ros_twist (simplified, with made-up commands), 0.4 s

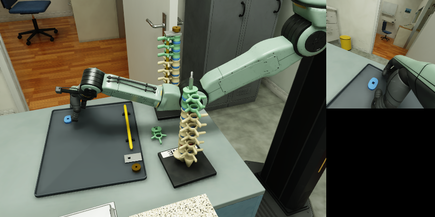R 840 -284 36, 35 -2 -94, -1 -100 2, 29, tips 21 23 129, 22 90 130, 8 52 90, -13 48 80. Base. Camera 766 610 686, -26 -75 -60, -95 32 0

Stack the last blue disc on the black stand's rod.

twist: {linear: {x: 0.047, y: -0.011, z: -0.038}, angular: {x: 0.01, y: 0.01, z: -0.18}}
gripper: {position: 0.029}
thumb: {thumb_x: 0.000, thumb_y: 0.000, thumb_z: 0.000}
index: {index_x: 0.000, index_y: 0.000, index_z: 0.000}
middle: {middle_x: 0.000, middle_y: 0.000, middle_z: 0.000}
ring: {ring_x: 0.000, ring_y: 0.000, ring_z: 0.000}
cmd_vel: {linear: {x: 0.000, y: 0.000}, angular: {z: 0.000}}
